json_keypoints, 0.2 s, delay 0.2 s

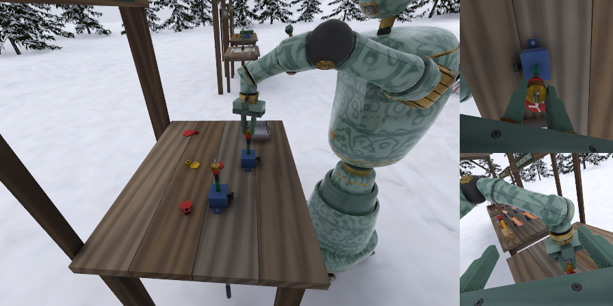R 399 -20 390, 43 90 -7, 90 -43 -5, 110. L 522 114 160, 1 0 -100, 93 -37 1, 25. Base. Camera 522 830 546, 9 -82 -56, -100 -8 -4
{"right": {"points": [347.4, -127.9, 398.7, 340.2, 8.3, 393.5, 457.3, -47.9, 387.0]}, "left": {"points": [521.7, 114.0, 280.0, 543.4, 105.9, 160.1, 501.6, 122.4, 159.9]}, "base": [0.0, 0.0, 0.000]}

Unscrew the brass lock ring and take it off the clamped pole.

{"right": {"points": [347.0, -127.5, 398.9, 339.9, 8.7, 393.7, 457.0, -47.5, 387.3]}, "left": {"points": [521.7, 114.5, 281.3, 549.4, 104.2, 161.7, 497.0, 123.7, 161.0]}}
